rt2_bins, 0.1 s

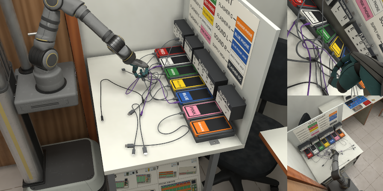R 486 -122 897, -1 -14 -99, 99 -10 0, 0, tips 15 34 90, 17 41 91, 6 38 53. Base. Camera 253 -1234 1760, 16 74 -65, 97 -22 -1

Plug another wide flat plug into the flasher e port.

0 128 128 128 128 128 128 255 128 128 128 128 128 128 128 128 128 128 128 128
